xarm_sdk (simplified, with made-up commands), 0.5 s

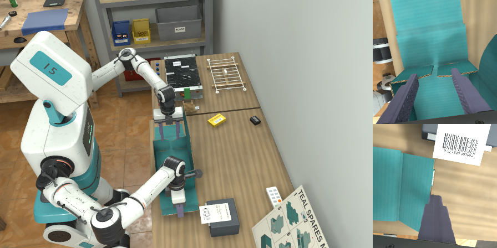R 467 -280 68, 1 -12 -99, 1 -99 12, 0. L 462 121 90, -3 0 -100, 100 0 -3, 61. Base. Camera 468 -977 1212, 5 72 -69, 99 -12 -5
right.set_servo_cartesian([467.5, -280.5, 68.0, 173.3, -0.3, 0.4])
right.set_gripper_position(0)
left.set_servo_cartesian([461.5, 121.3, 90.2, -178.1, 0.1, 90.1])
left.set_gripper_position(403)
base.move(0.0, 0.0, 0.0)

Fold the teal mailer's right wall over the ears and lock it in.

right.set_servo_cartesian([467.4, -250.6, 67.8, 189.3, -0.2, 0.9])
right.set_gripper_position(266)
left.set_servo_cartesian([459.2, 121.9, 77.2, -177.6, 0.1, 90.1])
left.set_gripper_position(409)
base.move(-0.1, 0.1, 0.0)
